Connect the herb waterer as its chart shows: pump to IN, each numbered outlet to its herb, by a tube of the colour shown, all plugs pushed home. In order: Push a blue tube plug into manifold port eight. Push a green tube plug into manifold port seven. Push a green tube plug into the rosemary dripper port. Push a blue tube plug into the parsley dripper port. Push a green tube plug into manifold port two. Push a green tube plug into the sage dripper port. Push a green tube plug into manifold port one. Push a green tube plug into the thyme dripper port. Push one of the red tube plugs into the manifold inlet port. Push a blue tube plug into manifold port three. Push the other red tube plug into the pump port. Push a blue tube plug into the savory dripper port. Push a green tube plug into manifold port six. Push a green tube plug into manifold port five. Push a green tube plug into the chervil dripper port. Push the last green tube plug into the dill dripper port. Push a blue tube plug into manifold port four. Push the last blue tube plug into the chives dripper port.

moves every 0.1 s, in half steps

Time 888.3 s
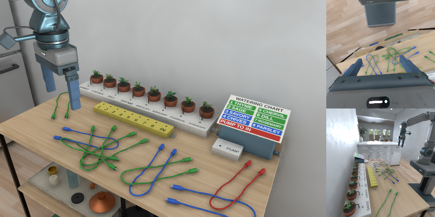C531 R448582386500600499429500571110e384498331

hold
B504500506
B516500520
B530501539
B540502554
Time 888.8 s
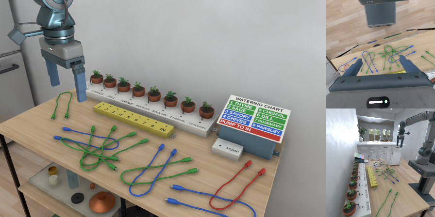C531 R448582398500600499424500565110e388498336

R499500504 B545503560
B544502557
B536502546
R501500498 B524501530
hold
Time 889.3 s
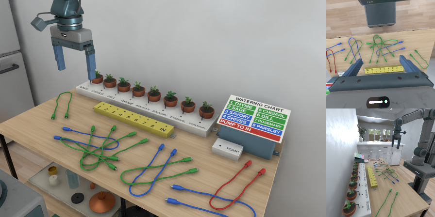C531 R445582425500600499414500551110e397498355

R501500496
hold
hold
hold
hold
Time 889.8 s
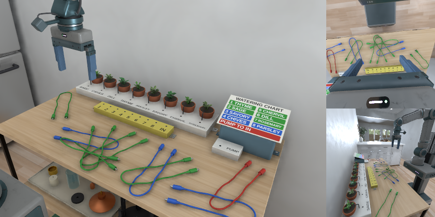C531 R446582424500600499414500551110e397498355

R509508498498512501496
R519520499495526505487
R530532497492542508500
R538538497489556512491
R542542499488560513500
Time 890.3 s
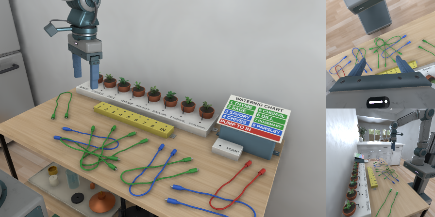C531 R453589423491599493438500578088e403499363

R542546499490562516491
R542544499492562516500
R542544499494562517492
R541544500498562516500
R543544503500562516493
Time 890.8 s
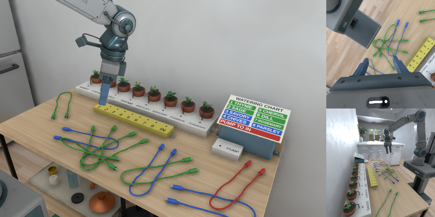C531 R464601423473596498493500600064e417503375

R545544503502562517500
R547546504502562517494
R547546504506562518500
R548546506508562517495
R550546507509562515500
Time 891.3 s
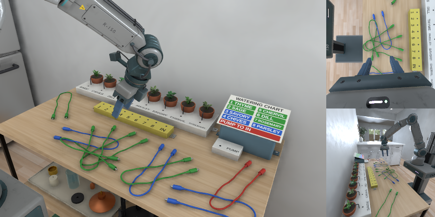C531 R477614425462590521550500587053e431510381

R552546507511562515496
R552546505513562514500
R556548506513562512500
R558548507516562508500
R561548505517564506497
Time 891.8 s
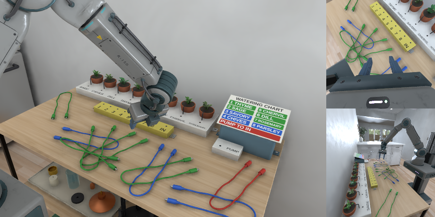C531 R492627427474582552590500544046e444517381

R561548505517564506500
R563550506517562505500
R565550505518562501500
R567550503519562499500
R565548503518562496500
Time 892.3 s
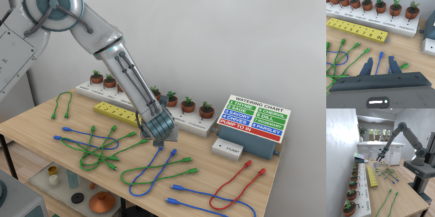C531 R510641428509571570599501486046e456524378

R562546500516558496500
R548536498514546495500
R533526498510532494500
R516512500503516495500
R504502501501506498500
